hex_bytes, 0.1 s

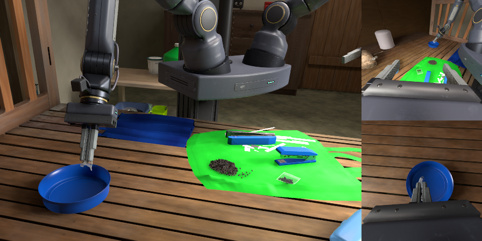R -207 332 581, -3 83 -56, -100 -1 4, 3. L 516 127 787, -85 24 -47, -47 7 88, 110. Camera 427, 1 38 93, 100 -3 0

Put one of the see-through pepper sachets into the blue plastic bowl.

7C58768967B680887DF6A800800800800800800000
